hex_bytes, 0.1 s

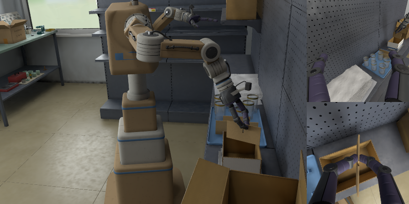R 303 524 1012, 43 84 -33, -57 -3 -82, 0, tips 0 -6 145, 0 7 146. L 291 297 1868, 58 13 -80, -81 11 -57, 126, tips 0 75 146, 0 -74 147. Base. Camera 723, -2 38 92, 100 5 0

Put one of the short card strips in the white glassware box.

80A80F807800800800FFF800800800800800800801805800800800800000800800800800800800800800800
